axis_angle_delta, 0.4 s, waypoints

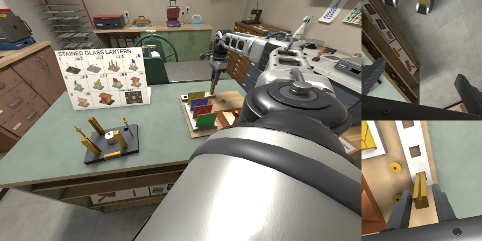R 321 -688 114, 0 0 -100, 75 -67 0, 33. L 237 148 300, 0 0 -100, 0 100 0, 110. Base. Head -53 47. Camera 88 -64 461, 41 -55 -73, -80 -60 0

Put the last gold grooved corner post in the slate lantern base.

right position: 0.0 0.0 0.0; gripper: 0.4
left position: 0.0 0.0 0.1
base: 0.0 0.0 0.0
head: 0.1 0.0
